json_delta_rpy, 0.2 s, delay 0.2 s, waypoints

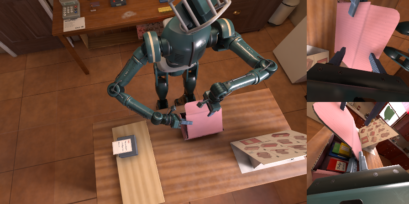R 471 -71 1009, 25 93 -27, 69 3 73, 8. L 430 32 1074, 6 0 -100, -100 -3 -6, 72. Base. Camera 701 -328 1984, -39 7 -92, 22 98 -2

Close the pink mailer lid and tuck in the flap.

{"right": {"position": {"x": 1.1, "y": -0.1, "z": 4.0}, "rotation": {"roll": 0.6, "pitch": 0.4, "yaw": -0.1}, "grip": 0.06}, "left": {"position": {"x": 2.8, "y": 0.5, "z": -44.0}, "rotation": {"roll": -0.1, "pitch": -4.8, "yaw": -0.2}, "grip": 0.60}, "base": {"forward": 0.3, "left": 0.2, "turn_left": -0.1}}
